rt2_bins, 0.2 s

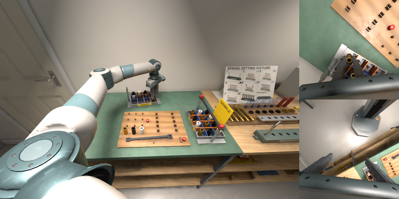R 444 -275 329, 0 0 -100, 0 100 0, 128. L 699 444 67, 0 0 -100, -100 4 0, 23. Base. Head 37 39. Camera 124 52 602, 62 47 -63, 60 -80 0

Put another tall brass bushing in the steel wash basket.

0 128 128 128 128 128 128 0 128 129 125 128 128 128 226 128 128 128 128 128
